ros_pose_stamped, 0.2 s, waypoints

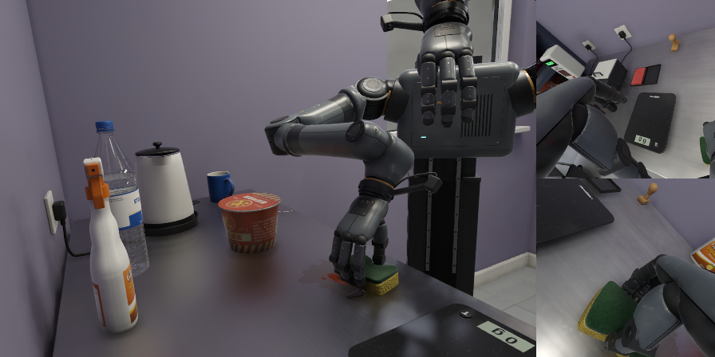R 590 -195 22, -1 1 -100, 87 -50 -1, 44, tips 16 10 124, 26 71 125, 6 70 125, -14 66 122. L 599 -92 300, 0 0 -100, -100 0 0, 96, tips 17 13 122, 29 -106 123, 6 -107 125, -18 -107 121. Camera 1204 -144 339, -92 -33 -22, -33 94 -7
right_pose: {position: {x: 0.5897, y: -0.1946, z: 0.0221}, orientation: {x: -0.866, y: -0.500, z: 0.001, w: 0.005}}
right_gripper: {position: 0.0444}
right_thumb: {thumb_x: 0.0164, thumb_y: 0.0096, thumb_z: 0.1241}
right_index: {index_x: 0.0257, index_y: 0.0711, index_z: 0.1249}
right_middle: {middle_x: 0.0056, middle_y: 0.0697, middle_z: 0.1249}
right_ring: {ring_x: -0.0142, ring_y: 0.0656, ring_z: 0.1219}
left_pose: {position: {x: 0.5989, y: -0.0919, z: 0.3002}, orientation: {x: -0.707, y: 0.707, z: 0.000, w: 0.000}}
left_gripper: {position: 0.0960}
left_thumb: {thumb_x: 0.0168, thumb_y: 0.0126, thumb_z: 0.1220}
left_index: {index_x: 0.0291, index_y: -0.1060, index_z: 0.1235}
left_middle: {middle_x: 0.0056, middle_y: -0.1069, middle_z: 0.1246}
left_ring: {ring_x: -0.0180, ring_y: -0.1070, ring_z: 0.1210}

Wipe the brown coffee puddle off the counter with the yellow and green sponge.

right_pose: {position: {x: 0.6200, y: -0.2131, z: 0.0199}, orientation: {x: -0.866, y: -0.499, z: 0.000, w: 0.004}}
right_gripper: {position: 0.0295}
right_thumb: {thumb_x: 0.0164, thumb_y: 0.0173, thumb_z: 0.1240}
right_index: {index_x: 0.0257, index_y: 0.0690, index_z: 0.1246}
right_middle: {middle_x: 0.0056, middle_y: 0.0686, middle_z: 0.1247}
right_ring: {ring_x: -0.0145, ring_y: 0.0631, ring_z: 0.1213}
left_pose: {position: {x: 0.5996, y: -0.0929, z: 0.2997}, orientation: {x: -0.707, y: 0.707, z: 0.000, w: 0.000}}
